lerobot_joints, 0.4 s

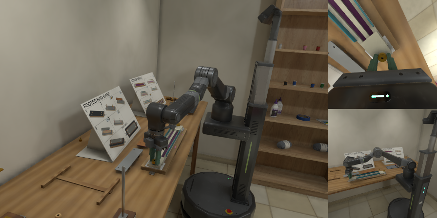R joints -75 75 26 0 79 -164, 316 707 51, 0 0 -100, -85 52 0, 25. Torso joints 447. Base. Camera 68 1531 571, 25 -92 -31, -96 -28 6
{"j1.pos": -75.0, "j2.pos": 74.5, "j3.pos": 25.9, "j4.pos": 0.1, "j5.pos": 79.4, "j6.pos": -163.7, "grip.pos": 23, "t1.pos": 447.2, "forward.pos": 0.0, "left.pos": 0.0, "turn_left.pos": 0.0}

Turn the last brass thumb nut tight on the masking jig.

{"j1.pos": -75.0, "j2.pos": 74.5, "j3.pos": 26.0, "j4.pos": 0.1, "j5.pos": 79.4, "j6.pos": -118.3, "grip.pos": 0, "t1.pos": 447.1, "forward.pos": 0.0, "left.pos": 0.0, "turn_left.pos": 0.0}
